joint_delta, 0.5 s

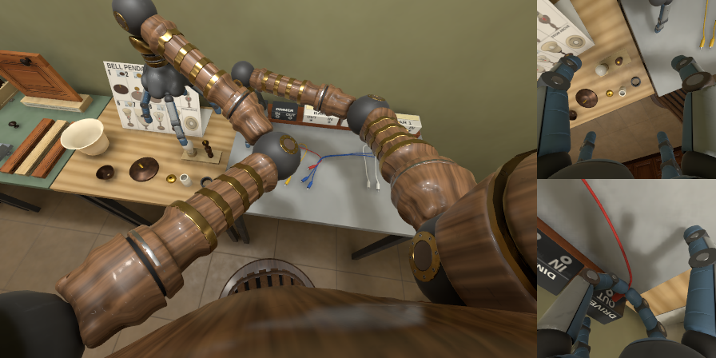R joints 22 65 -85 77 52 -85 -17, 809 -67 59, 21 -7 -98, 31 95 -1, 0, tips 0 -9 163, 126 0 171, 1 10 163, -126 0 171. L joints -54 69 69 108 -74 -116 44, 657 165 287, 0 0 -100, 0 -100 0, 195, tips 0 110 179, 110 0 179, 0 -110 179, -110 0 179. Torso joints 423. Base. Camera 103 -13 799, 47 -8 -88, -18 -98 0

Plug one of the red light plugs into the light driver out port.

R503501496503500504501500t500503498i504500498m500495497r496500497 L501501499500499499500500 B500500500
